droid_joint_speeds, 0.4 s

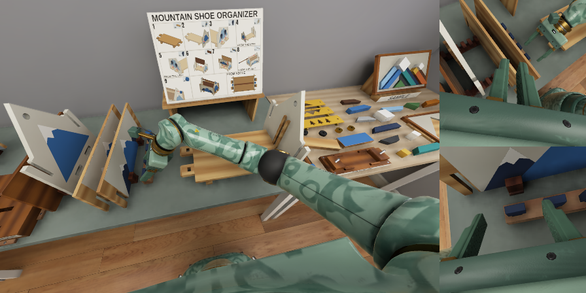R joints 61 -3 -63 77 -140 78 -49, 470 189 85, 0 66 -75, 100 0 1, 76. L joints 114 106 -79 117 -80 83 -55, 400 408 361, 55 -54 -64, -70 -71 0, 12. Torso joints 284. Base. Camera 162 -14 532, 61 -12 -78, -19 -98 0

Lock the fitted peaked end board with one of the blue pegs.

[0.00, 0.00, 0.00, -0.01, 0.00, -0.01, -0.01, 0.60, 0.00, 0.00, 0.00, 0.00, 0.00, 0.00, 0.00, 0.89, 0.000, 0.000, 0.000, 0.000]
